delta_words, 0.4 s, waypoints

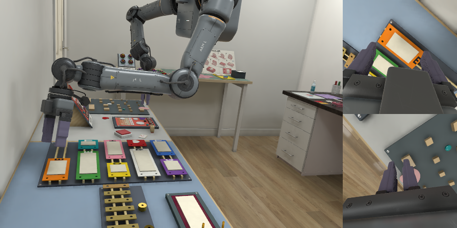R -103 395 1571, 0 100 0, -99 0 12, 17. L -314 349 830, -5 95 -32, -65 21 73, 94. Base. Camera 1276, 3 27 96, 100 -10 0

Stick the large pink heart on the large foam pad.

R left 9 down 11 away 61 ccw 13 L right 0 tipaway 0 B500500500
